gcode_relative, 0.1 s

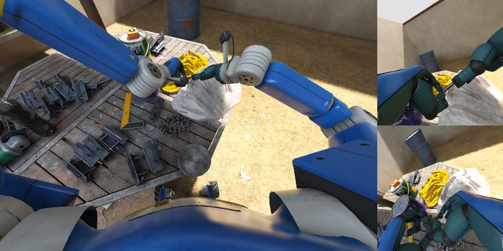R 540 -54 301, 21 87 -43, 74 -43 -51, 11, tips 17 29 107, 17 65 108, 6 43 74. L 555 -20 280, 26 -44 -86, -95 2 -31, 0, tips 18 -37 106, 19 -53 108, 7 -46 62. Camera 122 -5 636, 53 -4 -85, -7 -100 0

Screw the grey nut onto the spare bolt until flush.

T1 G91 G1 X0.6 Y-0.1 Z0.4 A-2.9 B-10.0 C5.4 S10.3
